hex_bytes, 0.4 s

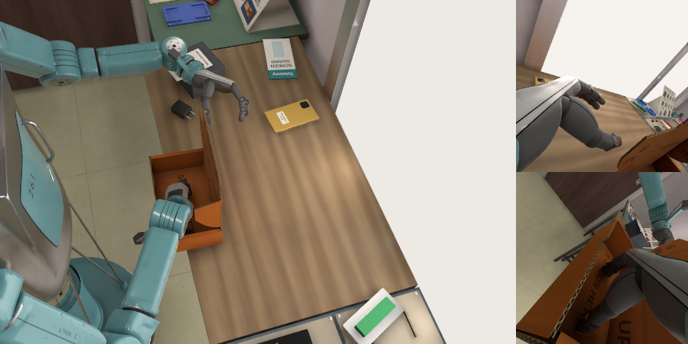R -103 1069 552, 25 97 7, -19 -2 98, 96, tips 14 -10 124, 20 102 125, 4 100 125. L -19 958 762, 18 26 -95, -98 0 -19, 64, tips 15 -7 125, 21 -86 125, 4 -87 125. Base. Camera 1883, 5 84 53, 100 -6 0

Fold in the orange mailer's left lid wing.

8008008008008008002847FF7B97EE80081D7FC7FE81A8008137FC85C8028077FB54F800800800800800800800800800800800800
